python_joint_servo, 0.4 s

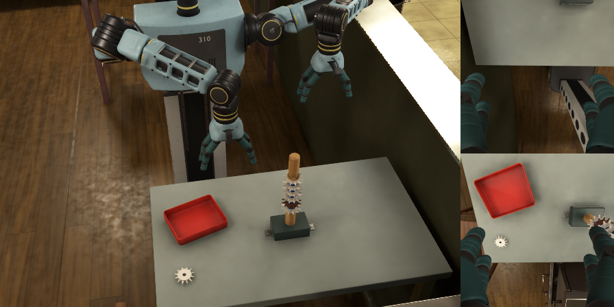R joints 125 -3 -123 74 -45 73 149, 471 45 280, 0 0 -100, 0 100 0, 112, tips 19 -66 131, 19 66 131, -19 66 131, -19 -66 131. L joints 23 107 1 127 -63 99 -54, 323 343 348, 0 0 -100, 0 -100 0, 112, tips 19 66 131, 19 -66 131, -19 -66 131, -19 66 131. Torso joints 695. Base. Camera 1501 -85 1200, -75 10 -66, 16 99 -3
right.servo_j([2.190, -0.044, -2.138, 1.299, -0.779, 1.278, 2.606])
right.gripper.move(0.112)
right.move_thumb(0.019, -0.066, 0.131)
right.move_index(0.019, 0.066, 0.131)
right.move_middle(-0.019, 0.066, 0.131)
right.move_ring(-0.019, -0.066, 0.131)
left.servo_j([0.402, 1.861, 0.013, 2.220, -1.095, 1.733, -0.940])
left.gripper.move(0.112)
left.move_thumb(0.019, 0.066, 0.131)
left.move_index(0.019, -0.066, 0.131)
left.move_middle(-0.019, -0.066, 0.131)
left.move_ring(-0.019, 0.066, 0.131)
torso.move(0.695)
base.move(0.000, 0.000, 0.000)

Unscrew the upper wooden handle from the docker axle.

right.servo_j([2.188, -0.049, -2.138, 1.294, -0.778, 1.279, 2.606])
left.servo_j([0.404, 1.859, 0.009, 2.216, -1.098, 1.734, -0.943])
